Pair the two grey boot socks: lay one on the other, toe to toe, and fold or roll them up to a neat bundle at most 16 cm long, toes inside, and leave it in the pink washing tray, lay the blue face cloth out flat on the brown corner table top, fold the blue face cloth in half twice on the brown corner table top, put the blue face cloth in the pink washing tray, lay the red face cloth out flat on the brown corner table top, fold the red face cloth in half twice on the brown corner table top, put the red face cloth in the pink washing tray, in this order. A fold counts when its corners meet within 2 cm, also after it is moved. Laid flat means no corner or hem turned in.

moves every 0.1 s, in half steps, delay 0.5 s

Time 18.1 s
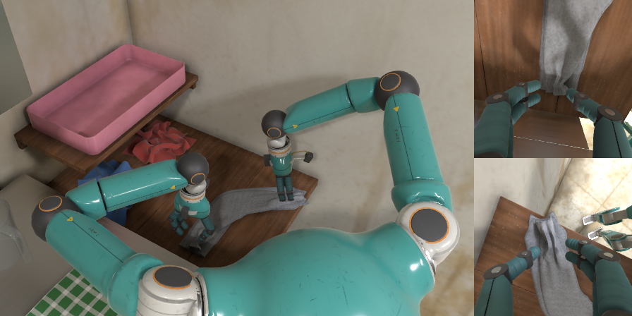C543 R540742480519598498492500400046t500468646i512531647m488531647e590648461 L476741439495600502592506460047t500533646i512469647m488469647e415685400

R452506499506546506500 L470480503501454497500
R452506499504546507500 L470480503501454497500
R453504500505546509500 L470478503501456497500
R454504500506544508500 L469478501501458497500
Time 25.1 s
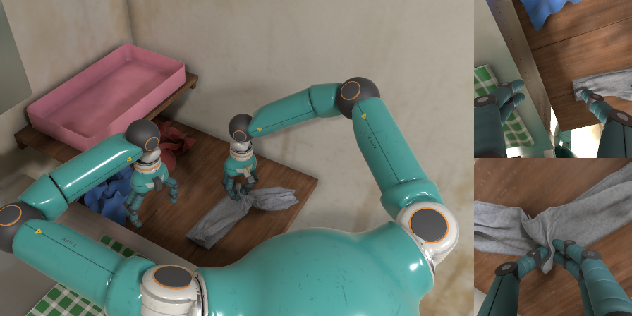C543 R506747480497600499408497462004t500485646i512506647m488505647e569652460 L455723440500600500578500563089t500554646i512447647m488447647e404673385

R452428440501478497500
R451430438501478497500
R463450447501478497500m500492496
R478478464501480497500
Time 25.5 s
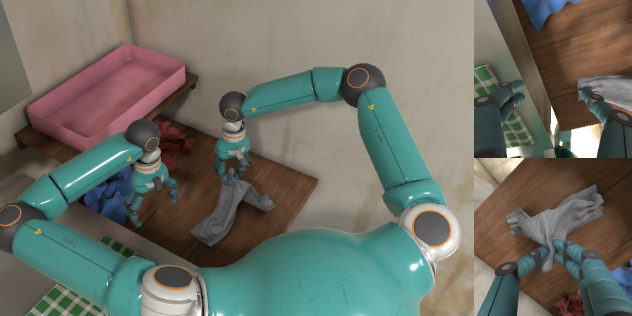C543 R500725474497600499409497458004t500485646i512506647m488505647e569641456 L455723440500600500578500563089t500554646i512447647m488447647e404673385

R504518495500488500500
R530558527
R548578547
R554578555498502501500
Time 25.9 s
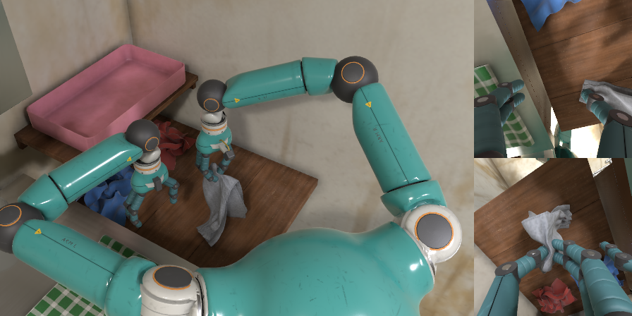C543 R489710461499600500417499444003t500485645i512505646m488505647e562633449 L455723440500600500578500563089t500554646i512447647m488447647e404673385

R554574555
R553574553500502500500
R553574553500504500500
R552572554
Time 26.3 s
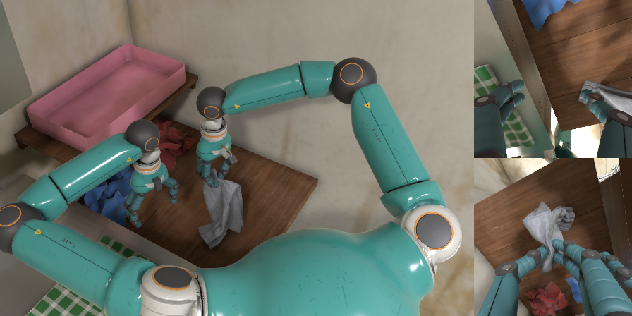C543 R492716462500600500422500438003t500485645i512505646m488505646e561634450 L455723440500600500578500563089t500554646i512447647m488447647e404673385

R548564551
R542552548
R532538539
R527528533
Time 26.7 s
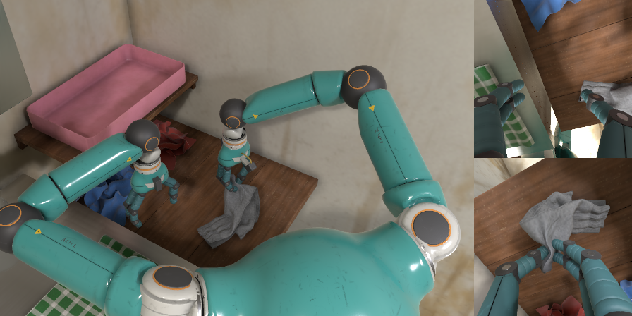C543 R505733474500600499421500439003t500485645i512505646m488505646e569643457 L455723440500600500578500563089t500554646i512447647m488447647e404673385

R518518520
R506508508
hold
R500500500500502500500
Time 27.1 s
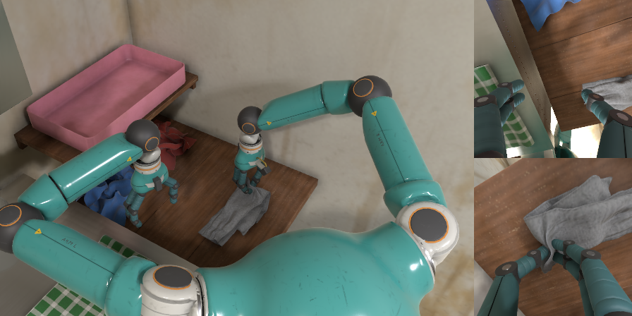C543 R515746485500600499420499440003t500485645i512505646m488505646e576652461 L455723440500600500578500563089t500554646i512447647m488447647e404673385

hold
R500500500
Rt500510496i500494497m500494497
Rt500504498i500502499m500502499
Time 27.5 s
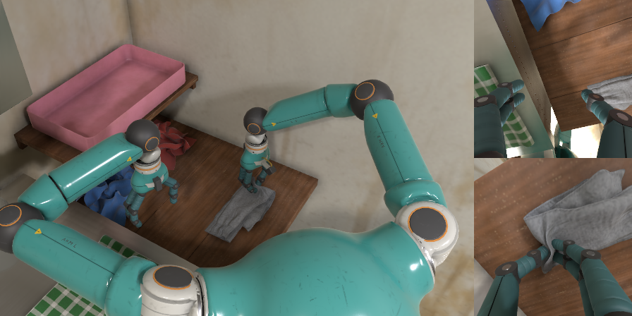C543 R518749488500600499420500440003t500485645i512505646m488505646e578655462 L455723440500600500578500563089t500554646i512447647m488447647e404673385

Rt500498500i500510500m500510500
Rt500496500i500512500m500512500
Rt500495500i500511500m500512500
Rt500497500i500506500m500507500
Rt500499500i500502500m500502500
hold
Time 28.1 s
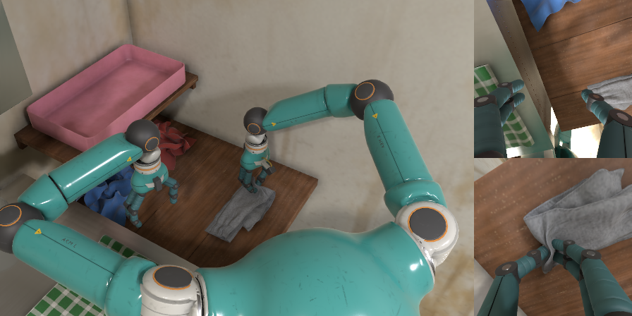C543 R518749488500600499420500441005t500485645i512507646m488507646e578655462 L455723440500600500578500563089t500554646i512447647m488447647e404673385

Rt500503500i500499500m500498500
Rt500506498i500496499m500496499
Rt500507498i500495499m500495499
hold
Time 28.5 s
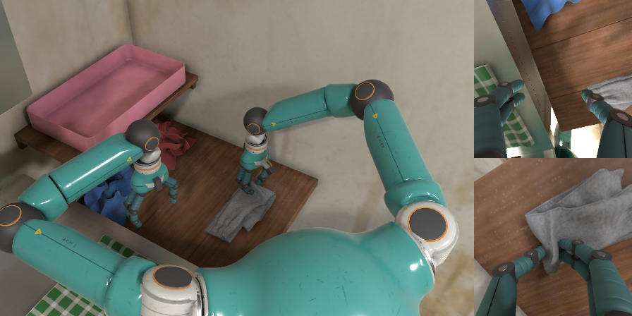C543 R518749488500600499420500441020t500481645i512518646m488518646e578655462 L455723440500600500578500563089t500554646i512447647m488447647e404673385

Rt500501500i500499500m500499500
R500496500 L503500501
R497474506t500495501i500504501m500504501 L514504509500498500500
R493448513t500489501i500509501m500509501 L530508518500494500500
R485430524505496504500t500486501i500513501m500513501e501464490 L552512529500490500500
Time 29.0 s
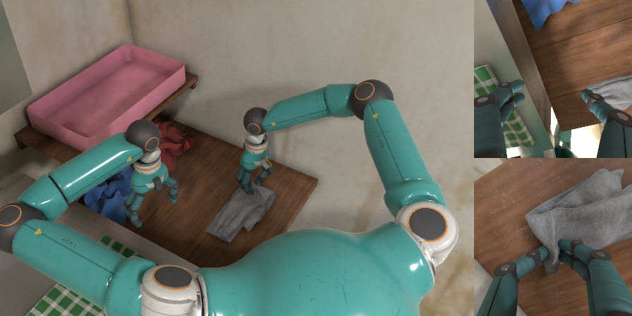C543 R518749488500600499420500440012t500486644i512515646m488515646e578655462 L455723440500600500578500563089t500554646i512447647m488447647e404673385

R475426534509492509500t500488501 L570516537500486500500
R464444542515490515500m500507500 L582518547498484501500
R453468548518486520500 L591518551498484501500
R451480552519484522500 L595516554500484500500
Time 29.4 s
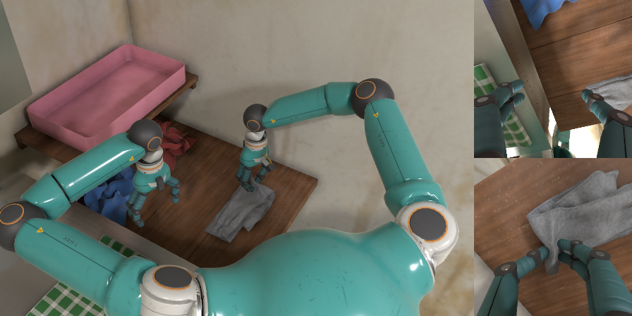C543 R518745489500600499420500441014t500485644i512516646m488516646e578654462 L457723442500600500577500564089t500554646i512447647m488447647e405674387

R450480550519484524500 L593514555502482499500
R454482545521484523500 L591516551502482499500
R460484540518486520500 L587520548501484502500
R475490525511492512500 L575526542501486502500
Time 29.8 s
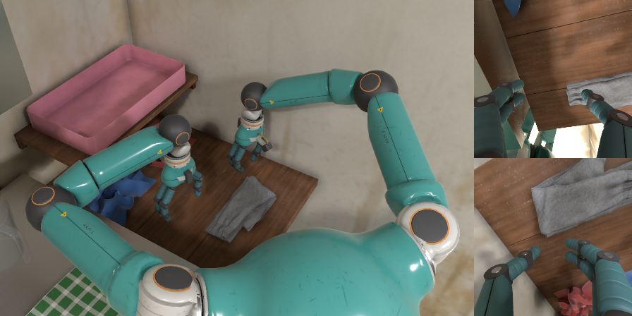C543 R511732497491599508424498435039t500472645i512527647m488527647e578648460 L473727450500600499570501572089t500554646i512447647m488447647e414677401

R490496510 L560532536502488499500
R496500502 L545528526502492499500
L533520519500494500500
L519510510
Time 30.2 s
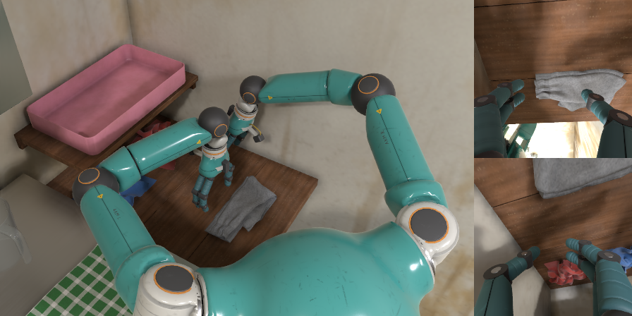C543 R500727508474594520433497426040t500471646i512528647m488528647e577650461 L494731462500600499559501580089t500554646i512447647m488447647e431680416

L506504503
L500502500502500499500
hold
L500504500
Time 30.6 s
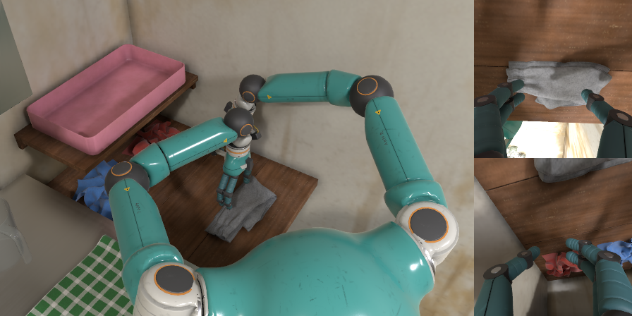C543 R497727511470593522435497424040t500471646i512528647m488528647e577651461 L507737469499600498552502585089t500554646i512447647m488447647e448683425

L504526500500504500500
L511552499500506500500
L512556501500506500500
L509544500502506499500
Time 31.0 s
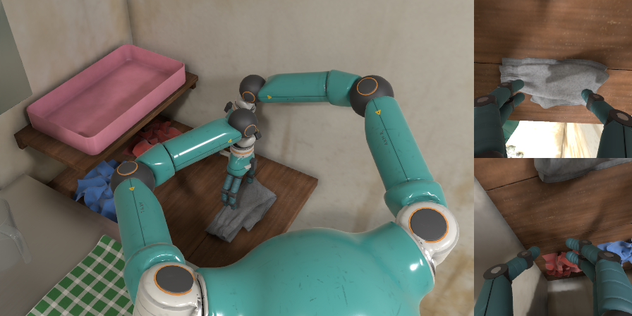C543 R498727511470593522435497424040t500471646i512528647m488528647e577651461 L508738470500600499552501585089t500554646i512447647m488447647e449684425

L506528499
L502514499
L500506500
L500506500
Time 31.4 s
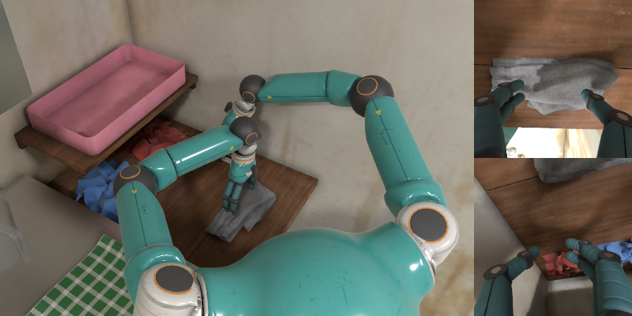C543 R498727511470593522435497424040t500471646i512528647m488528647e577651461 L509745470500600499554501584089t500554646i512447647m488447647e449687425

L500506500
R500500500 L500506500
hold
hold
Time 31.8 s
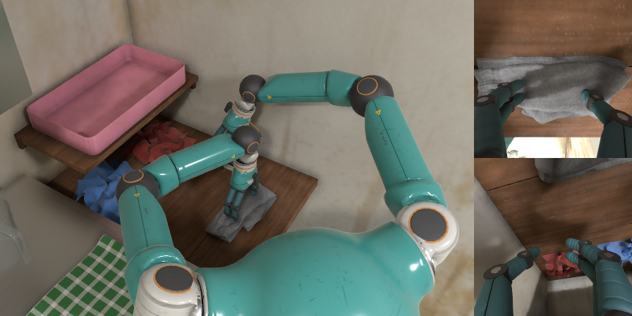C543 R498727511470593522435497424040t500471646i512528647m488528647e577651461 L510750470500600500556500583089t500554646i512447647m488447647e450690424

hold
L500502500
L500504500
hold
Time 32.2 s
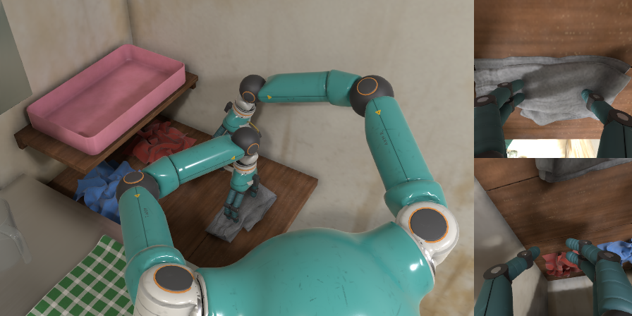C543 R498727511470593522435497424040t500471646i512528647m488528647e577651461 L510751470500600500556500583089t500554646i512447647m488447647e450691424

L500504500
Lt500500499
L500504500
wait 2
Lt500496500i500502499m500504500
L500504500t500494501i500504500m500505500
Li500504500m500505500
L500506500i500505500m500506500
Li500505500m500506500
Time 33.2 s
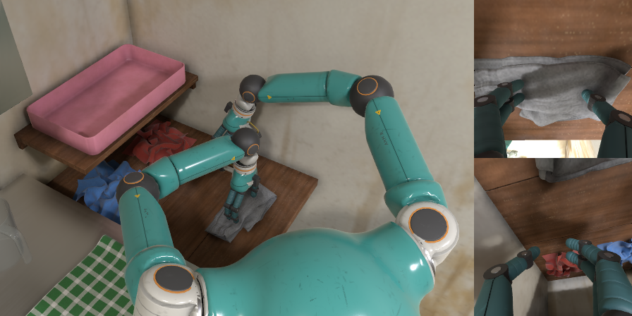C543 R498727511470593522435497424040t500471646i512528647m488528647e577651461 L510752470500600500556500583088t500553645i512448647m488448646e450691424

Li500505500m500506500
Lt500501500i500505500m500506500
Li500505500m500506500
Li500505500m500506500
Li500505500m500506500
Li500505500m500506501
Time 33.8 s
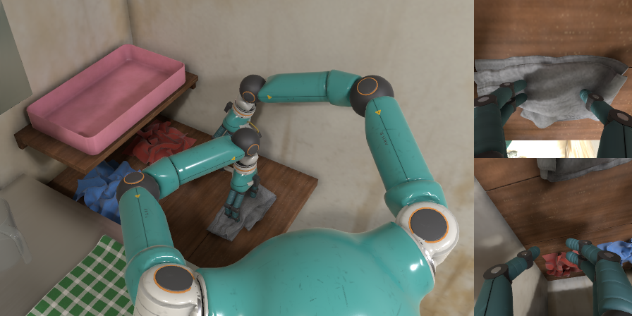C543 R498726511470593522435497424040t500471646i512528647m488528647e577651461 L510752470500600500556500583082t500551645i512452646m488452646e450691424

Li500505500m500506501
Li500505500
Li500505500m500505500
Li500505500m500505500
Li500505500m500505500
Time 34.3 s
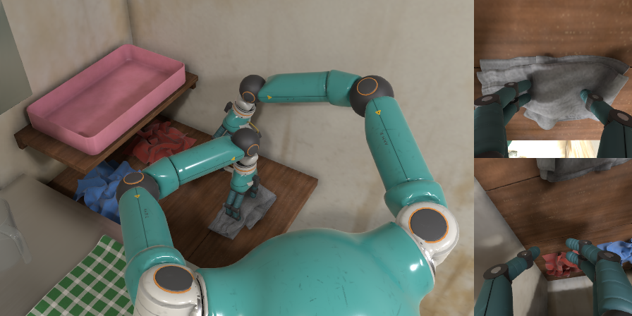C543 R498727511470593522435497424040t500471646i512528647m488528647e577651461 L510752470500600500556500583076t500552645i512459646m488458646e450691424

Li500505500m500505500
Li500505500m500505500
Li500505500m500505500
L500504500i500505500m500505500
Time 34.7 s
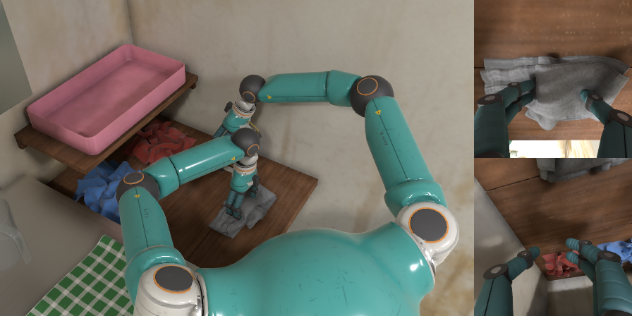C543 R498727511470593522435497424040t500471646i512528647m488528647e577651461 L510752470500600500556500583072t500552645i512464647m488462646e450691424

Li500505500m500505500
L500506500i500505500m500505500
Li500505500m500505500
Li500505500
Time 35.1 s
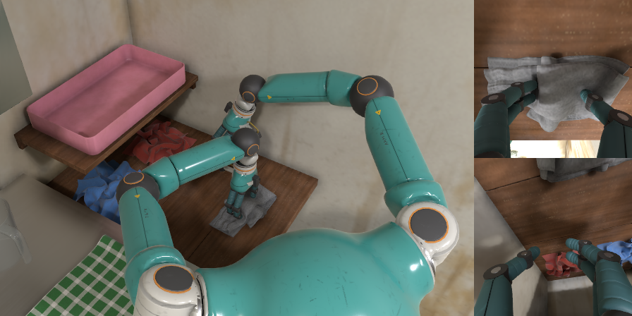C543 R498727511470593522435497424040t500471646i512528647m488528647e577651461 L510752470500600500556500583067t500552645i512469647m488466646e450691424

Li500505500m500504500
Li500505500m500504500
Li500505500m500504500
Li500505500m500504500
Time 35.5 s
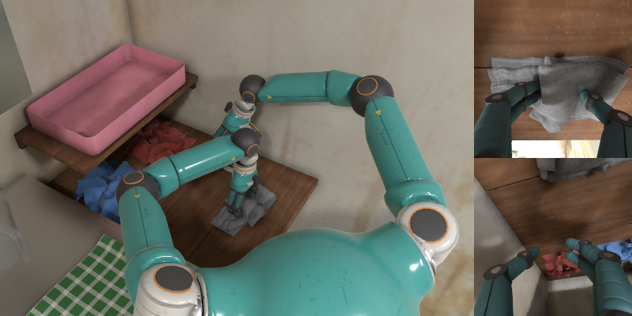C543 R498726511470593522435497424040t500471646i512528647m488528647e577651461 L510752470500600500556500583063t500552645i512473647m488470646e450691424

Li500505500m500504501
Li500506500m500504501
Li500506500m500504501
Li500506500m500505500
